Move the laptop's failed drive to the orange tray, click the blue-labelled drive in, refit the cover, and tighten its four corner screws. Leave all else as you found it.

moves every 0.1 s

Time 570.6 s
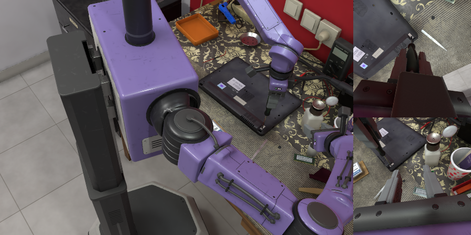C551 R598728430492557581599500510042e555664323 L571733458500600499476499403023e524643518

hold
L500500500500505500500
hold
hold
hold
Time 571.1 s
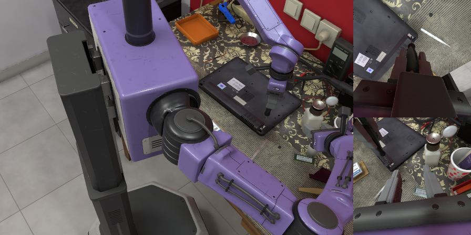C551 R598728430492557581599500510042e555664323 L572733458500600499468499405023e524643517

hold
L500501500
L500502500
L500503500500496500500
L500503502500476500500
L501502504500452500500
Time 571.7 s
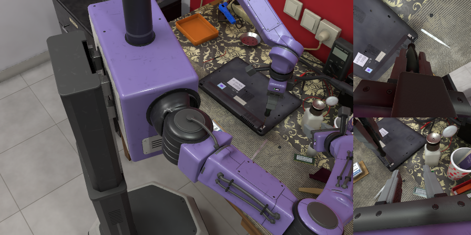C551 R598728430492558581599500510042e555664323 L572734458500600499474499404023e524643517

L500502505500431500500
L500502506500421500500
L498502506500417501500
L497502505500416501500
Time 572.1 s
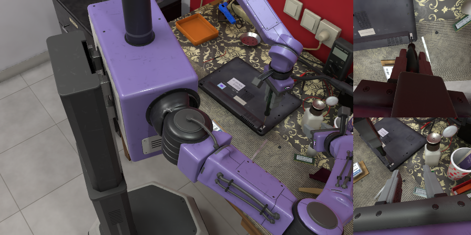C551 R598728430492557581599500510042e555664323 L572734459500600499537499407023e523645519

L496502504500416501500
L495502503500416501500
L495502502500416500500
L494502501500416500500
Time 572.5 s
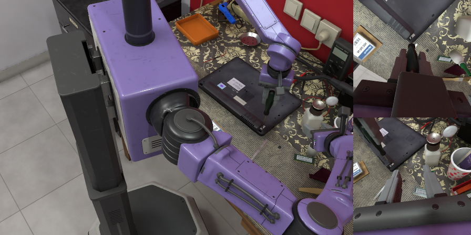C551 R598728430492558581599500510042e555664323 L570734460500600500598500481023e522646521

L494502500500416500500
L495502499500416500500
L495502497500415500500
L496502496500415500500
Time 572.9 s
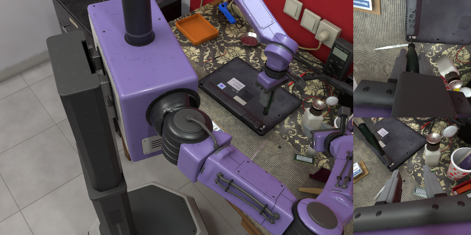C551 R598728430492557581599500510042e555664323 L569734460500600500583500556023e522648523

L497502495500415500500
L498502495500416500500
L500502495499416500500
L501502495500416500500
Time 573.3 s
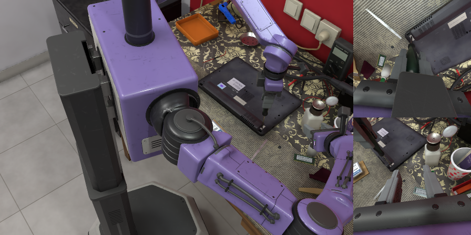C551 R598728430492557581599500510042e555664323 L568734459500600500497500600023e522651523

L502502495500415500500
L503502495500415500500
L504502496500415500500
L505502497500416500500
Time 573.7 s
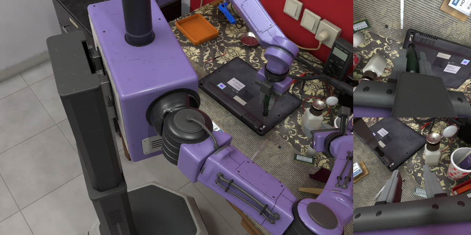C551 R598728430492557581599500510042e555664323 L568733457499600500427500568023e522655523

L506502498500416500500
L506502499500416500500
L506502500500415500500
L506502501500419500500
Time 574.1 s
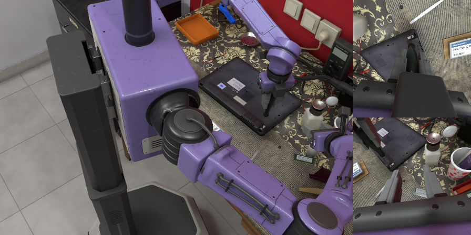C551 R598728430492557581599500510042e555664323 L570733456499600500403499475023e523659523

L505502502500440500500
hold
hold
L501502500500494499500
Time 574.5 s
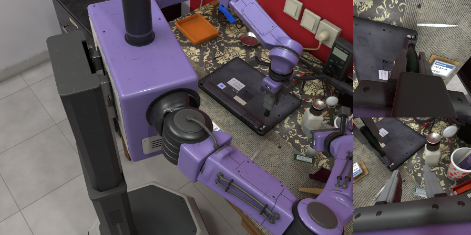C551 R598728430492558581599500510042e555664323 L571733457499600500428499431023e522662523

hold
hold
hold
hold
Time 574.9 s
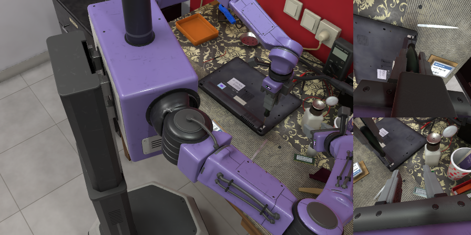C551 R598728430492557581599500510042e555664323 L571733457499600500429499429023e522662523

hold
hold
L500500500
L500497500499505500500
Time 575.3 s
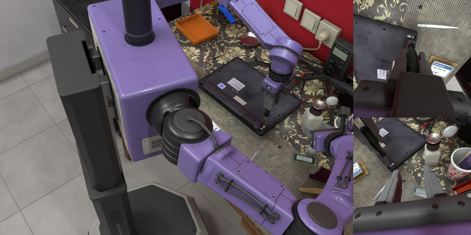C551 R598728430492557581599500510042e555664323 L571733457499600500429499429023e522662523

L499497500499526500500
L497497499499550500500
L495498499500569499500
L494499499500579499500
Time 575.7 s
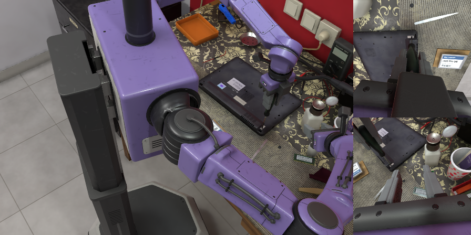C551 R598728430492558581599500510042e555664323 L570733457499600499408499462023e522660524

L494499501500582499500
L494499502500583500500
L495499504500583500500
L496499504500584499500
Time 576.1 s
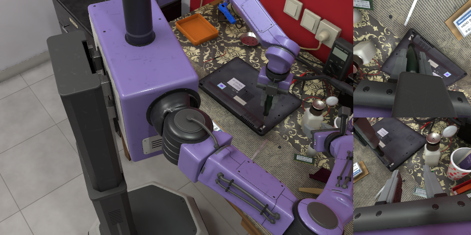C551 R598728430492557581599500510042e555664323 L569733457500600499412500547023e522655523

L497500505500584499500
L498500505500584499500
L499500506500584500500
L500500506500584500500
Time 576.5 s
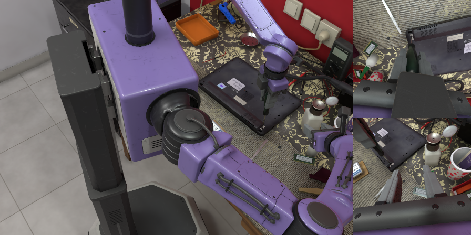C551 R598728430492557581599500510042e555664323 L568733458500600500470500595023e522651524

L502500505500584500500
L503499505499584500500
L504499504499585500500
L505499503499585499500
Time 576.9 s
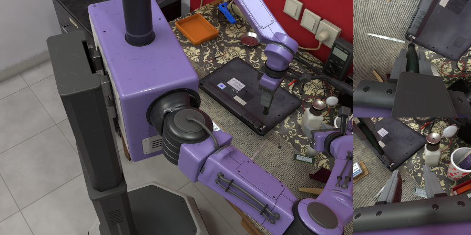C551 R598728430492557581599500510042e555664323 L569733460500600499565501576023e522648523

L505500502500585499500
L506500501500584499500
L505500500500584499500
L505500498500584500500
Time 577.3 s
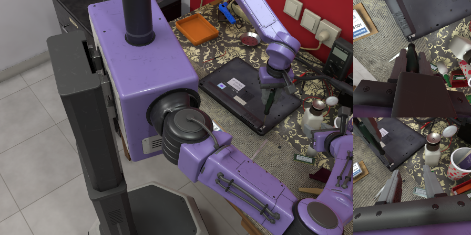C551 R598728430492558581599500510042e555664323 L570733461500600499600500497023e522645522

L504500497500584500500
L504499496500584500500
L503499495500584500500
L502499495500585500500
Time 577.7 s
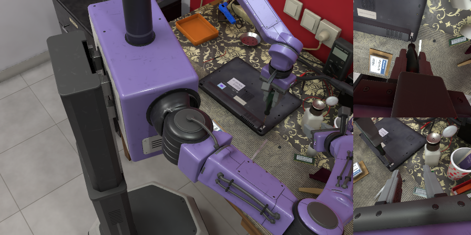C551 R598728430492558581599500510042e555664323 L571733459499600499560500420023e523644519

L501500494500585499500
L500500495499581499500
L499500496499559500500
L499500498500535500500
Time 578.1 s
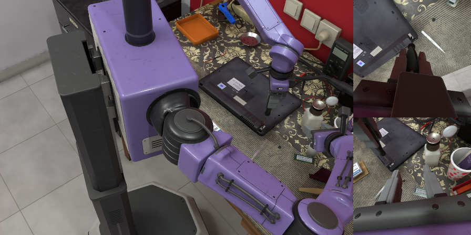C551 R598728430492557581599500510042e555664323 L572733458500600499480499402023e524643518

hold
hold
L500499500500502500500
hold
